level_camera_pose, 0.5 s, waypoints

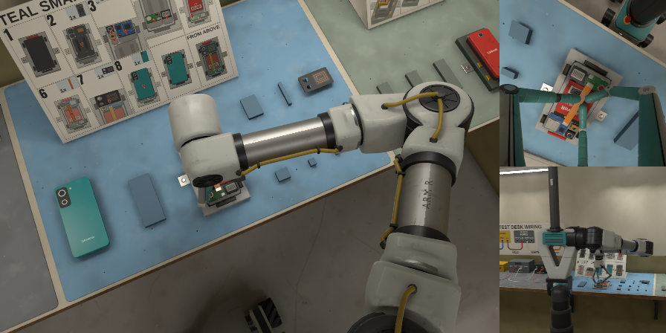R -87 992 346, 2 100 2, -93 2 -37, 9, tips 0 -11 166, 9 6 167, -10 6 167. Base. Camera 993, -1 93 36, 100 1 0
R478748336502600502407502463009t500500500i500500500m500500500 B500500500

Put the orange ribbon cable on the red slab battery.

R478749336502600502407502463015t500496501i503501501m498501501
